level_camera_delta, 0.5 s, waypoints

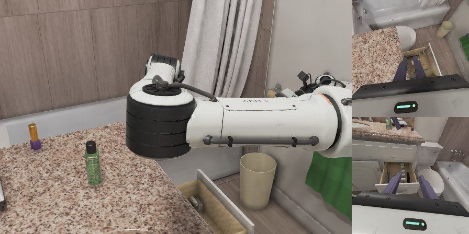R 246 563 1056, -88 42 -23, -25 0 97, 62. L -51 477 867, -9 84 54, 94 -10 31, 23. Camera 900, 0 45 89, 100 0 0

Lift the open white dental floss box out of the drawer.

R500500500500500500500 L592611630494490489500
